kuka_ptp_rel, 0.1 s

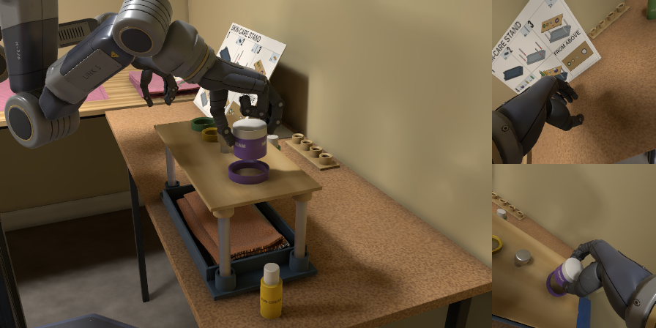R joints 36 1 18 120 37 -87 -44, 375 -380 244, 21 0 -98, 98 0 21, 48, tips 15 14 124, 24 77 125, 7 77 125, -10 42 56, -22 42 51. L joints 10 -19 9 114 16 -60 -22, 362 260 111, 0 0 -100, -100 1 0, 34, tips 15 -22 125, 21 -71 125, 4 -72 125, -13 -72 122, -28 -74 109. Torso joints 711. Base. Camera 101 -1065 521, 33 85 -41, 93 -37 -1

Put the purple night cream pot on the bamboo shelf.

R: PTP_REL {A1 0.03, A2 -0.10, A3 0.07, A4 -0.34, A5 0.10, A6 0.29, A7 -0.32}
R: GRIP(33.3)
L: GRIP(34.1)
